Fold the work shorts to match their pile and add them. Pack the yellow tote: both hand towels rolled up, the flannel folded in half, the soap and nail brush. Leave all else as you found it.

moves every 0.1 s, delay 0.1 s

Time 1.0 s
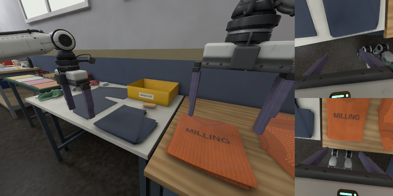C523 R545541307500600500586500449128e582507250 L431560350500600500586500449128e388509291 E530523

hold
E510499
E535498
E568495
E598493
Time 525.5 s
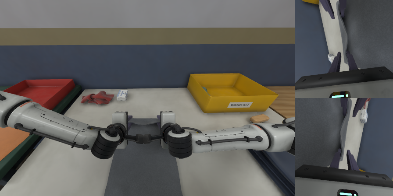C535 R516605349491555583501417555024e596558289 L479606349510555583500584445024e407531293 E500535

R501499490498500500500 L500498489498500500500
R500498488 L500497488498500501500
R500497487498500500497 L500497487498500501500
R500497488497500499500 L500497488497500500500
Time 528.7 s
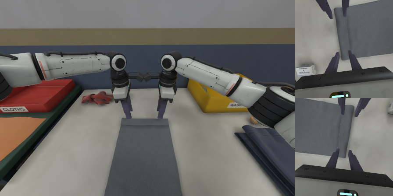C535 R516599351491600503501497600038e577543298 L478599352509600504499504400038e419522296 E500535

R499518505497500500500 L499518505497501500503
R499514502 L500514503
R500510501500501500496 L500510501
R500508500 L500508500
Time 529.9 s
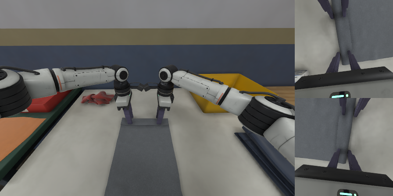C535 R516611353491600500502500600029e573549298 L478611353509600500498500400028e422531299 E500535

R500503498500500500495 L500503498500500500496
R500502497 L500503497
R500503498500500500493 L500503497500500500493
R500503498
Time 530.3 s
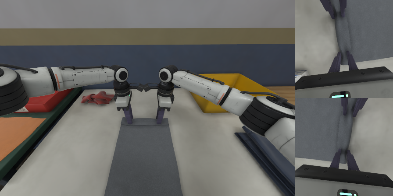C535 R516611352491600501502500600017e574549298 L478611352509600500498500400017e422530298 E500535

R500502498499500500494 L499503498500500500494
hold
R500503498500500500496e501497501 L499503498500500500496
hold
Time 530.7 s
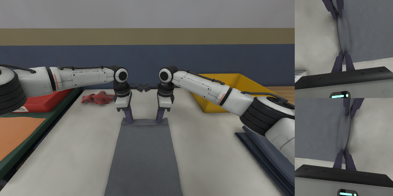C535 R515611351491600500502500600007e574549298 L478611352509600500498501400007e421530298 E500535

R501502498 L499503498
R501502497 L499503498
L499502498
hold
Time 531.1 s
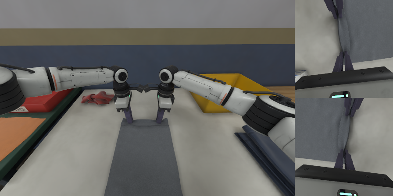C535 R515611351491600501502499600007e576549298 L478611351510600501498501400007e421529298 E500535

R500502499501500500500 L499502499501500501500
R501501499 L499501499
R501500499503500499500 L499500499503500500500
R501497499508500499500 L499497499508500500500
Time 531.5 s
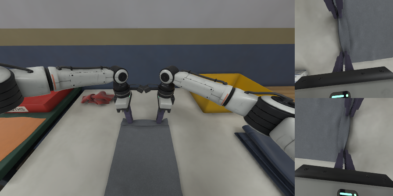C535 R515611350491600503502498600007e576549298 L478611351509600502498503400007e420529298 E500535

R501493498513500500500 L498493498513500500500
R501491497516500500495 L499491497516500500500
R500490497516500500500 L500490498516499500500
R500490498516500500500 L500490498516500500500
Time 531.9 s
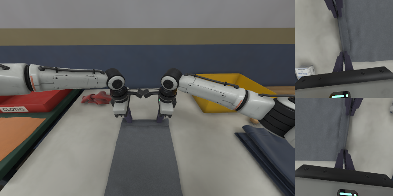C535 R516608349492597523502477597006e584548296 L478608350509597522498523403007e413524294 E500535

R500490499515500500500 L500490498515500500500
R499493499509500500500 L500493498509500500500
hold
L500500501500500500495
